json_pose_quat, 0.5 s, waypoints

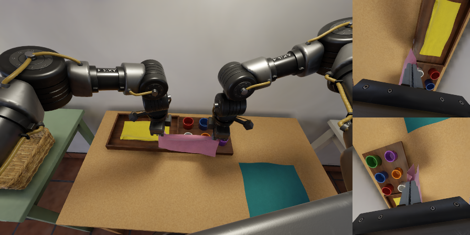R 445 -244 1001, 11 -1 -99, -95 29 -10, 2. L 510 -34 1001, 10 -3 -99, 95 -29 11, 1. Base. Head -12 50. Camera 126 -16 1549, 63 -13 -77, -21 -98 0
{"right": {"position": [0.445, -0.244, 1.001], "rotation": [0.040, -0.594, 0.803, -0.035], "gripper": 0.002}, "left": {"position": [0.510, -0.034, 1.001], "rotation": [0.041, 0.804, 0.593, 0.035], "gripper": 0.001}, "base": [0.000, 0.000, 0.000], "head": [-0.210, 0.872]}

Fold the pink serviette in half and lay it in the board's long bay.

{"right": {"position": [0.548, -0.167, 1.000], "rotation": [0.095, -0.593, 0.792, -0.108], "gripper": 0.000}, "left": {"position": [0.609, 0.044, 0.999], "rotation": [0.114, 0.791, 0.595, 0.092], "gripper": 0.000}, "base": [0.000, 0.000, -0.001], "head": [-0.205, 0.874]}
